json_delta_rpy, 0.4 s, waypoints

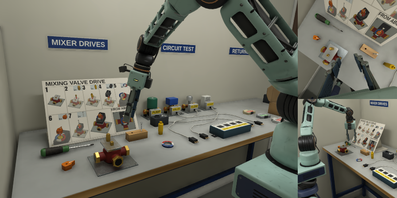R 539 217 157, 16 18 -97, 72 -70 -1, 53. Base. Camera -137 567 401, 82 -53 -23, -54 -84 3

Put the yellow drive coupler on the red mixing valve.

{"arm": {"position": {"x": 14.3, "y": -134.1, "z": -4.6}, "rotation": {"roll": 14.0, "pitch": -13.1, "yaw": -20.1}}, "base": {"forward": -0.1, "left": 0.0, "turn_left": 0.0}}
